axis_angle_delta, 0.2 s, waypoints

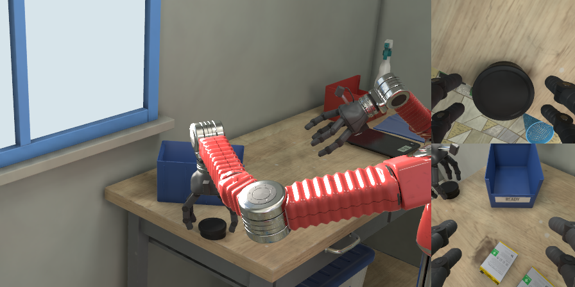R 489 -20 1075, 58 52 -62, 67 -74 0, 99, tips 18 -58 147, 18 58 147, -18 58 147, -18 -58 147. L 560 310 914, -5 -9 -99, -86 -50 9, 90, tips 18 53 147, 18 -53 147, -18 -53 146, -18 53 147. Camera -465 1536 1773, 60 -71 -37, -75 -66 6

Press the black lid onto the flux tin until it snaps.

right position: 0.0 0.0 0.0; gripper: 10.0; thumb: 0.0 0.0 0.0; index: 0.0 0.0 0.0; middle: 0.0 0.0 0.0; ring: 0.0 -0.1 0.0
left position: 0.0 0.0 -0.2; rotation: -0.14 -0.98 0.12 0.1; gripper: 9.0; thumb: 0.0 0.0 0.0; index: 0.0 0.0 0.0; middle: 0.0 0.0 0.0; ring: 0.0 0.0 0.0
